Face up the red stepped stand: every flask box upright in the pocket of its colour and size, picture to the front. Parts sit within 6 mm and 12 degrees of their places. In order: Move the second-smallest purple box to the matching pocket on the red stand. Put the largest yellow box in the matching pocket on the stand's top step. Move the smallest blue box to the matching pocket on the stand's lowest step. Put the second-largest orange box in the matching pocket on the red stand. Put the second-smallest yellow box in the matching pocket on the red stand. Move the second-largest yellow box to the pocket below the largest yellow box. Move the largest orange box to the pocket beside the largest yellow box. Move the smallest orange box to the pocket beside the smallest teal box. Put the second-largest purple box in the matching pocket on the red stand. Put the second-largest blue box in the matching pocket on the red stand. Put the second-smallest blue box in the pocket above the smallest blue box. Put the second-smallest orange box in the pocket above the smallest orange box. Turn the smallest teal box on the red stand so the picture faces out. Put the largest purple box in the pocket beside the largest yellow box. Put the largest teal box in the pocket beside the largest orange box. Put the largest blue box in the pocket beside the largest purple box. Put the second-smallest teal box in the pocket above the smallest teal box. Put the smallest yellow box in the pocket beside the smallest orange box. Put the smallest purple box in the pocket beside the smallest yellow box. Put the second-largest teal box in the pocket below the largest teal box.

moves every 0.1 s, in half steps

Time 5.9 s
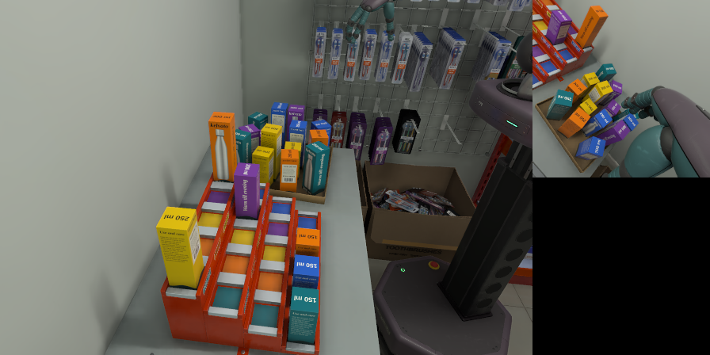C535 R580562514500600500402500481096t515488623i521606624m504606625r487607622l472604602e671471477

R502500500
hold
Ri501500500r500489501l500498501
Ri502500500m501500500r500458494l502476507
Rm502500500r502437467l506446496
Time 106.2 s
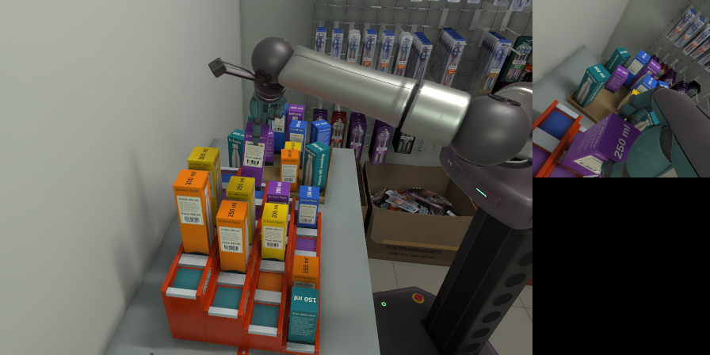C535 R501596433488599502508499600047t515512625i523574625m506574626r490542556l478542551e586555366

R487566426500506500500
R488554448e502540488
R492536472498502500500
R496516488
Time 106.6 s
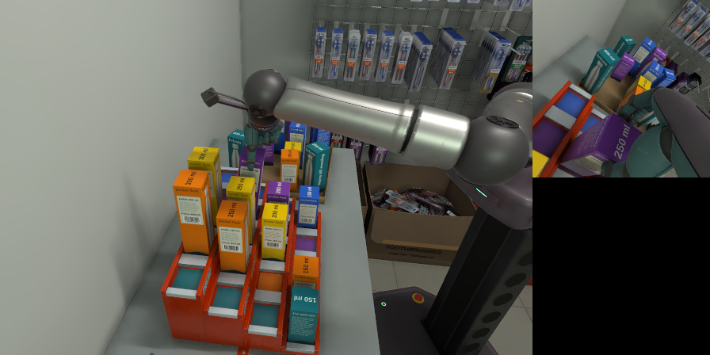C535 R499605424488599502510499599047t515512625i523574625m506574626r490542556l478542551e587562363

hold
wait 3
R502498504
R502498506
hold
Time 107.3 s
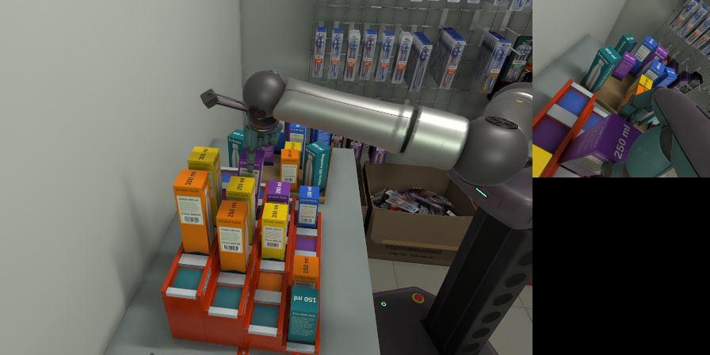C535 R498605424488599502510500599047t515512625i523574625m506574626r490542556l478542551e587562363

hold
hold
R504502504500502500500
R506506504
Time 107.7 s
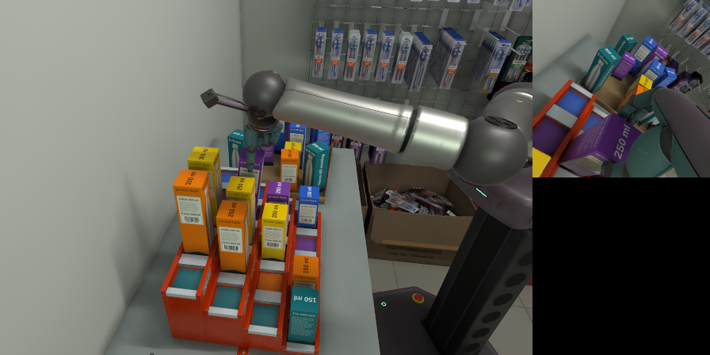C535 R499606425488599502511500599047t515512625i523574625m506574626r490542556l478542551e587562363

R506510504
R506512504
R510510502
R514506502
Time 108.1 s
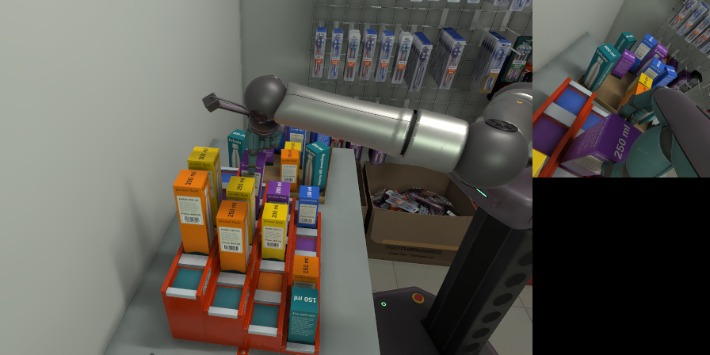C535 R499608425488599502511500599047t515512625i523574625m506574626r490542556l478542551e587563363

R508506502498500496500
R496508504498500492500
R484512506498500486500m500490498r500501500
R478514506498500482500
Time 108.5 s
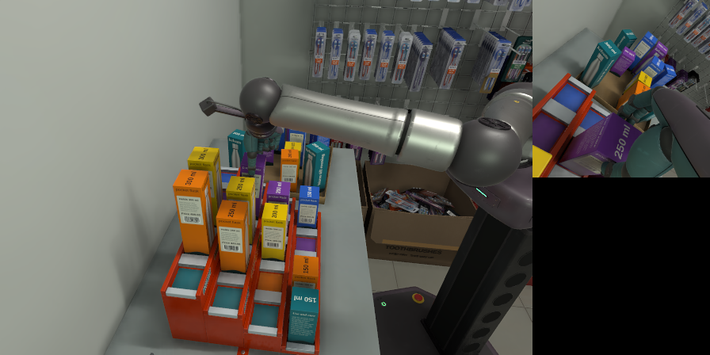C535 R499609425492600501511500599047t515512625i523574625m506574626r490543556l478542551e586563364

R478512506498500482500
R482508506496500486500
R490504504
hold
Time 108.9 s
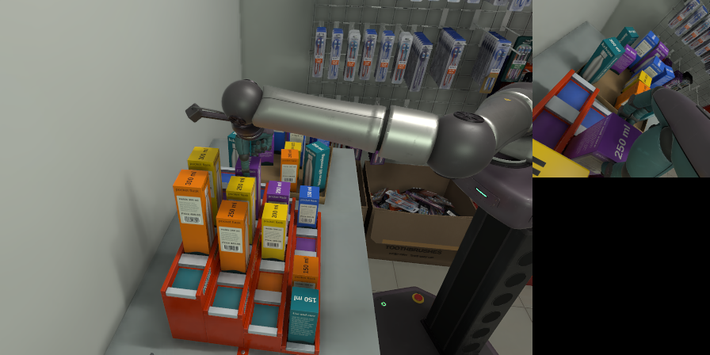C535 R496611425501600500511500599047t514512625i523574625m506574626r490543556l478542551e580564370

hold
R502498504500500500500
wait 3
R502498502t501515498i499493499m500492498
Rt500505500i500497500m500497500
R502496500t500499500i500501500m500501500
